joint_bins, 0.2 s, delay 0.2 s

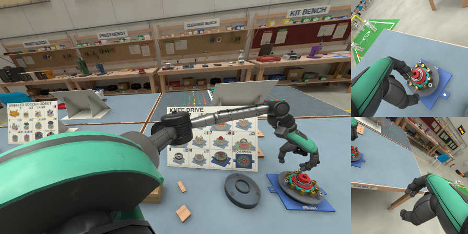R joints 108 92 -83 115 95 -60 4, 479 -352 1113, 16 6 -99, 92 34 17, 39, tips 15 20 125, 24 73 125, 6 74 126, -10 40 66, -21 39 60. L joints 76 35 -67 72 92 -66 -36, 603 109 930, -1 1 -100, -41 91 2, 43, tips 15 -18 125, 23 -75 126, 7 -75 126, -9 -40 67, -21 -39 59. Torso joints 261. Base. Head 55 26. Camera 102 74 1340, 46 73 -50, 81 -57 -9

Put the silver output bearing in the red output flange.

128 128 128 128 128 128 129 103 128 128 128 128 128 128 128 128 128 128 128 128 128 128 128 136 154 131 155 107 114 193 94 128 128 128 128 129 128 128 128 128 128 128 128 129 128 128 128 128 128 128 128 128
